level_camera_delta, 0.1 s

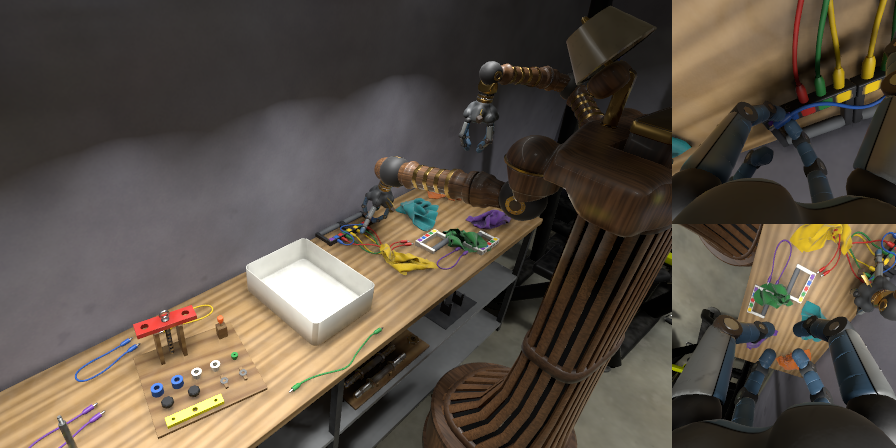R 584 683 1677, 0 100 0, -41 0 91, 44, tips 0 -32 178, 31 0 179, 0 31 178, -32 0 179. L 228 1129 1814, -21 97 11, -38 2 -92, 163, tips 0 148 155, 12 2 176, 0 -34 132, -14 0 177. Base. Camera 1170, 3 54 84, 100 -5 0

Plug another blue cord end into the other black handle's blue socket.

R499500501500500500501t500500500i500500500m500500500r500500500 L500506499500500500499t500500500i486499492m500500500r516501491 B500500500
